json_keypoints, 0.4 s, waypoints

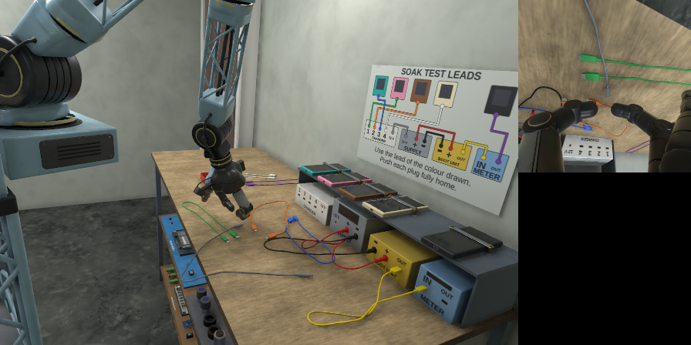R 482 -189 62, 35 0 -94, 12 99 4, 20, tips 0 -23 158, 30 124 157, 0 20 160, -30 124 157. Base. Camera -139 -821 489, 71 63 -32, 68 -73 7
{"arm": {"points": [440.2, -189.3, 174.9, 479.5, -209.1, 61.5, 484.1, -169.6, 63.1], "thumb": [0.0, -22.9, 158.2], "index": [30.3, 124.5, 156.9], "middle": [0.0, 20.2, 160.1], "ring": [-30.3, 124.1, 157.0]}, "base": [0.0, 0.0, 0.000]}

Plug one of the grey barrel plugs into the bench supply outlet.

{"arm": {"points": [440.4, -182.0, 172.5, 479.9, -201.4, 59.0, 484.4, -161.4, 60.9], "thumb": [0.0, -22.9, 158.4], "index": [30.3, 124.5, 156.8], "middle": [0.0, 20.2, 160.4], "ring": [-30.3, 123.9, 157.3]}, "base": [0.1, 0.0, 0.000]}
